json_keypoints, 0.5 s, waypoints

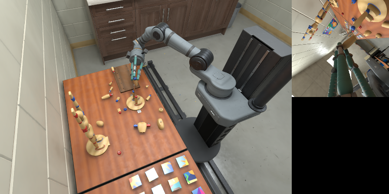R 467 -274 192, 42 90 -10, -14 -4 -99, 25. Base. Camera 668 411 920, -23 -56 -79, -93 37 0
{"arm": {"points": [416.1, -382.0, 203.4, 469.6, -272.8, 214.0, 463.5, -274.7, 169.7]}, "base": [0.0, 0.0, 0.000]}

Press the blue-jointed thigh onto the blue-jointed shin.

{"arm": {"points": [429.7, -354.7, 194.2, 486.6, -249.2, 204.8, 486.7, -249.1, 184.7]}}
